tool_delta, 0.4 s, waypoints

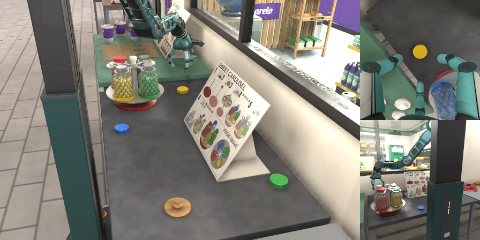R 18 569 1568, 0 100 0, -70 0 -72, 85, tips 0 -51 153, 44 26 152, -44 25 152. Base. Camera 706, 0 49 87, 100 -1 0

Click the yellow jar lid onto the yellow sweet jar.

R500500585500500500501t500500500i500500500m500500500 B500500500
